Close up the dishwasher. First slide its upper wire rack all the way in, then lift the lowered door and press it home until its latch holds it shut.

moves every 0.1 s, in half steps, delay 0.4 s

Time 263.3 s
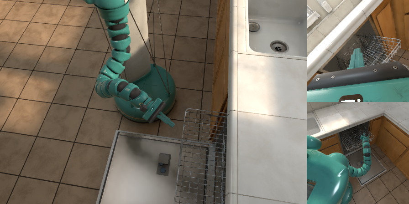C558 R511748368576524440435537433000e426767433

R501546502e498548501
R502546504e498550501
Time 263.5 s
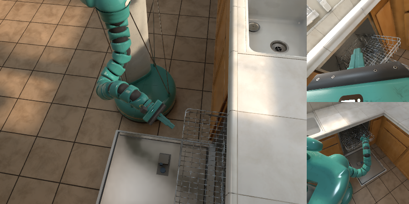C558 R511752369576524440435537433000e426772433

R500546504e498550501
R499546503e498550501
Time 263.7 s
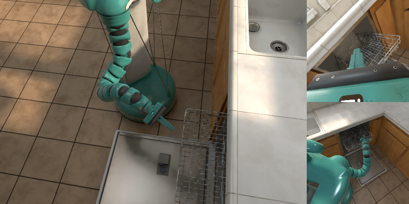C558 R511758368576524440435537433000e426777433

R500546500e498550501
R501542502e499546498
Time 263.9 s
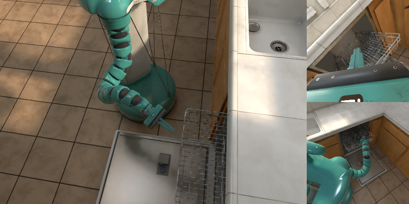C558 R511764368576524440435537433000e426781433

R501542502e500546500
R501540502e500544500
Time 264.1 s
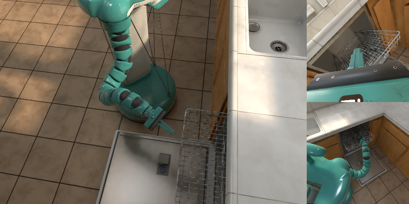C558 R511769369576524440435537433000e426787433

R501542502e498544501
R502542504e498546501
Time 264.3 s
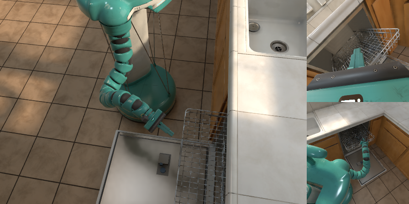C558 R511774368576524440435537433000e426792433

R501544502e500548500
R499546503e498550501
